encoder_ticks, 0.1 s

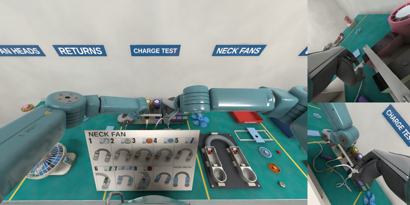R joints 86 36 -88 127 46 -80 74, 430 -66 211, 0 0 -100, 94 34 0, 11, tips 15 32 124, 21 59 125, 3 58 125. L joints 81 10 -112 70 70 -99 157, 485 171 36, -3 3 -100, 2 -100 -3, 0, tips 18 -35 106, 19 -56 107, 7 -45 63. Torso joints 345. Base. Head 0 46. Camera 136 0 603, 70 0 -72, 0 -100 0
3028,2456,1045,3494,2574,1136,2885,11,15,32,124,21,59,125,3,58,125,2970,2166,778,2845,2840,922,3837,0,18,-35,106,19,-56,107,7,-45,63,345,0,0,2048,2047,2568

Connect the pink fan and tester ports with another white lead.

3028,2456,1045,3494,2575,1137,2885,0,17,53,117,21,47,120,4,50,121,2967,2159,779,2828,2843,916,3839,0,21,-55,95,23,-37,94,7,-45,63,345,0,0,2048,2047,2568
